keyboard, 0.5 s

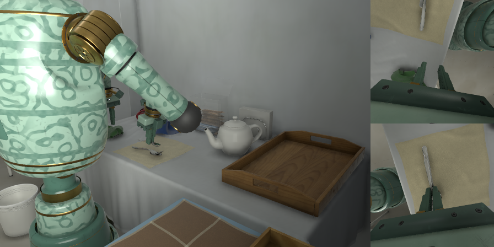R -162 433 1118, -20 97 17, 69 1 73, 5. L -346 382 1214, 0 100 0, -69 1 -73, 30. Base. Camera 495, -1 31 95, 100 5 0

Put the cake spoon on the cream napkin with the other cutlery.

R> a8 f15 w8
